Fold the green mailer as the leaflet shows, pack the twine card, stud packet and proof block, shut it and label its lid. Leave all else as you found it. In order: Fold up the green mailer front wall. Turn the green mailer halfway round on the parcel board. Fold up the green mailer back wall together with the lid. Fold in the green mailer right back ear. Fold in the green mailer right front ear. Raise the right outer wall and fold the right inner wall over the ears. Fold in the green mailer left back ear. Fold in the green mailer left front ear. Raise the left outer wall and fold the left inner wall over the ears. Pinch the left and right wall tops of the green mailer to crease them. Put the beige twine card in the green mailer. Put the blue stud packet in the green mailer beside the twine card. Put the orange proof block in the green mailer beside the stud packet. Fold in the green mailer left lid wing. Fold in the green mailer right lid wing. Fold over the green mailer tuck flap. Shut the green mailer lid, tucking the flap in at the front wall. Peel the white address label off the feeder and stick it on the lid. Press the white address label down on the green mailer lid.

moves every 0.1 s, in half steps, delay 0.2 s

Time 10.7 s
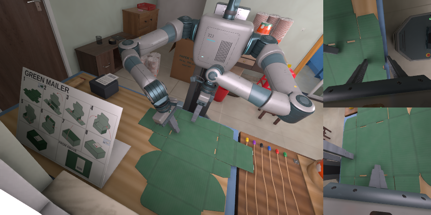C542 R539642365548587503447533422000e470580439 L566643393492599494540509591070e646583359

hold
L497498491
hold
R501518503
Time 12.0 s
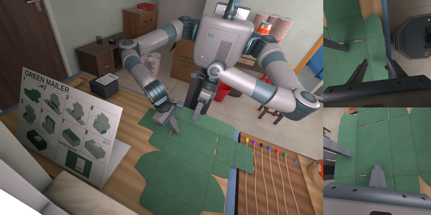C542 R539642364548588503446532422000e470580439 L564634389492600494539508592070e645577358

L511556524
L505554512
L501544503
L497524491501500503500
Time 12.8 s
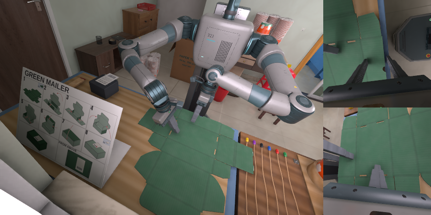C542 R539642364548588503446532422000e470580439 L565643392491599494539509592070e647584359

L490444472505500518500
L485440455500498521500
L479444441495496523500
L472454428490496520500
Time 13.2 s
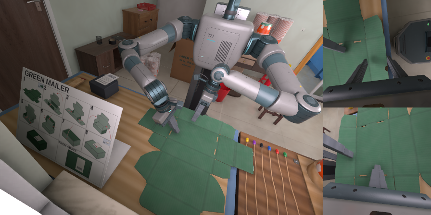C542 R539642364548588502446532422000e470580439 L564637389484599498539508592071e652582358

R503518505502498501500 L469470419486496517500
L466486416486496512500
L468500416484494510500
L470514423485494508500
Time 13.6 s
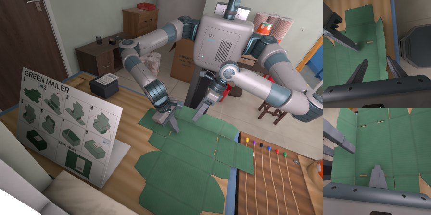C542 R539642364548588502446532422000e470580439 L560629380473596495536514592070e657579357

L475526433486496506500
L481534448488498505500
L487536462
L493528477
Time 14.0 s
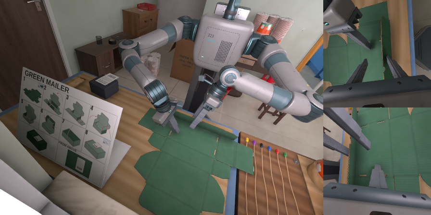C542 R539642364548588503447532422000e470580439 L555630367469594488533522592070e657579358

L496520486
hold
hold
hold
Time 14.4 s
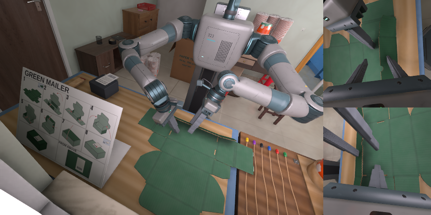C542 R539642364548588502447531421000e470580439 L553632364468594486533524591071e657581358

hold
hold
hold
hold
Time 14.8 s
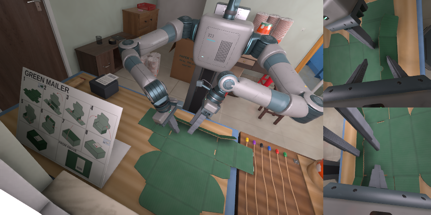C542 R539642364548588503447532421000e470580439 L553633363468594487533524591070e657581358

hold
hold
hold
hold
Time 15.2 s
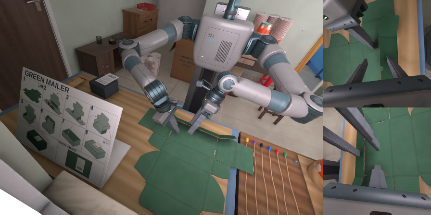C542 R539642364548588503447532421000e470580439 L553633363468594486533524591070e657582358

hold
hold
hold
L505494510500502492514
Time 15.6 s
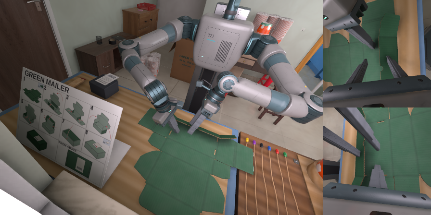C542 R539642364548588503447532421000e470580439 L553633363468594486533524591070e657582358

L511482526506504481500
L519482548509506471500
L523490560510506468500
L526504565512504468500
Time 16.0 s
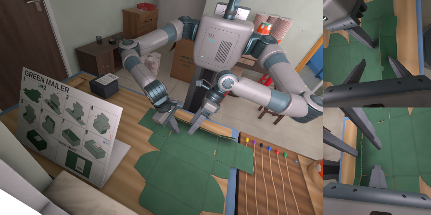C542 R539642364548588503447532422000e470580439 L554632364472595488534522591084e655580358

L526516563511502470500e449486501
L525528560513502473500
L523532553512502476500
L516524536510502482500
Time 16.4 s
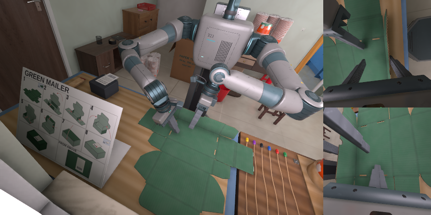C542 R539642364548588503447532422000e470580439 L558632374489599494539510591084e647576357

L509514519
hold
hold
L502500501
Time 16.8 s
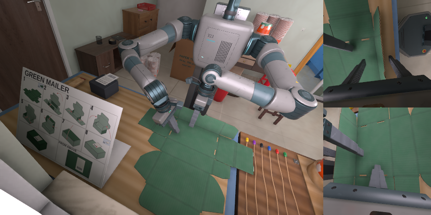C542 R539642364548587503447532422000e470580439 L560636381500600500541500591084e642577358

hold
hold
hold
L501500503
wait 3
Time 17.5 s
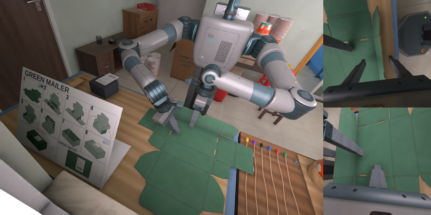C542 R539642364548588503447532421000e470580439 L561637381500600500541500591084e642577358

L503500499500500500460
L501500498500500500460
L501500498500500500460
L501500498500500500460
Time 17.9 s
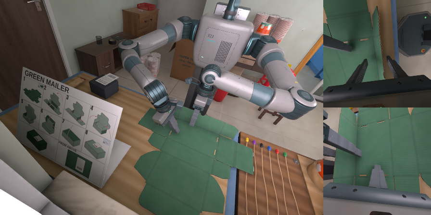C542 R539642364548588503447532421000e470580439 L561637381500600500541500591055e642577358

L501500498500500500470
R501516504
R497498501
R491476501499502502500
R468448507
